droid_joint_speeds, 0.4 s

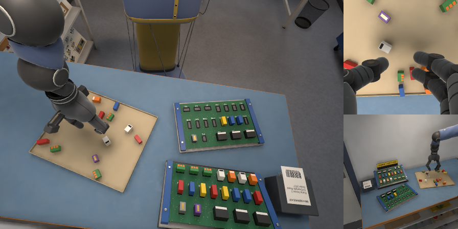R joints 128 40 -130 107 -69 22 -86, 751 -298 119, 0 -1 -100, -54 -84 1, 39, tips 0 -31 177, 15 30 178, -15 30 178. Torso joints 593. Camera 986 -111 657, -42 13 -90, 12 99 9

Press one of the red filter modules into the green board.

[0.01, 0.32, -0.12, -0.09, -0.07, -0.11, -0.97, 0.74, 0.000, 0.000, 0.000, 0.000, 0.000, 0.000, 0.000, 0.000, 0.000, 0.002]
